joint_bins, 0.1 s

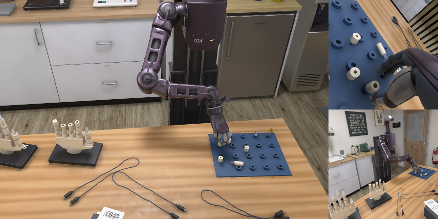R joints 50 25 -84 105 18 -73 68, 458 25 917, 0 0 -100, 96 29 0, 33, tips 13 17 104, 20 62 105, 5 62 105, -8 34 56, -18 33 50. Torso joints 793. Base. Camera 1409 -302 1877, -77 7 -63, 9 100 0

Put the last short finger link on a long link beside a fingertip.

127 128 128 126 127 130 128 37 128 129 128 128 126 128 128 126 128 128 128 128 128 128 128 128 128 128 128
